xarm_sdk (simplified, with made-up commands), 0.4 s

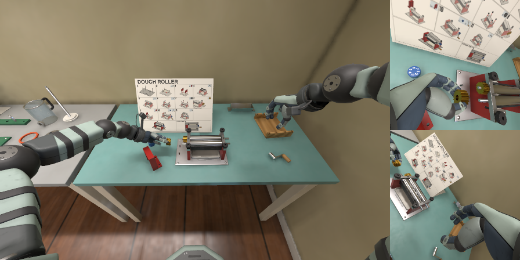R 472 -263 1172, 0 0 -100, 99 17 0, 36, tips 13 15 104, 20 64 105, 5 63 105, -8 34 55. L 575 124 956, -21 -92 -32, -68 -10 73, 21, tips 12 -23 104, 20 -57 105, 4 -57 105, -8 -36 47. Base. Camera 136 -1 1480, 70 -1 -72, -2 -100 0
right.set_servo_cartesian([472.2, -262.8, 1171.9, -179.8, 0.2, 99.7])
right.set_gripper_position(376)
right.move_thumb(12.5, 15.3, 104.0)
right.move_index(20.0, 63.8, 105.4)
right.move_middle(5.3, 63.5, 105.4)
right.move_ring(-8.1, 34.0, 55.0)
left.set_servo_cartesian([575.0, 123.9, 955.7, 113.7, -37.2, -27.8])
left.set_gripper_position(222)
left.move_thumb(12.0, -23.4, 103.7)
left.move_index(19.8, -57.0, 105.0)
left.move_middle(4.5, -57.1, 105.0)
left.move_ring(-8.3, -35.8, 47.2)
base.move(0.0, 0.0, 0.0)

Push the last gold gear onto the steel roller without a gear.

right.set_servo_cartesian([472.1, -262.7, 1171.9, -179.8, 0.2, 99.7])
right.set_gripper_position(378)
right.move_thumb(12.4, 15.3, 104.0)
right.move_index(19.5, 64.5, 105.4)
right.move_middle(5.3, 63.4, 105.4)
right.move_ring(-8.1, 33.8, 54.6)
left.set_servo_cartesian([567.7, 81.9, 945.8, 100.5, -31.3, -18.9])
left.set_gripper_position(64)
left.move_thumb(14.9, -50.9, 92.2)
left.move_index(17.8, -41.0, 99.9)
left.move_middle(4.4, -42.7, 99.5)
left.move_ring(-8.3, -35.1, 47.4)
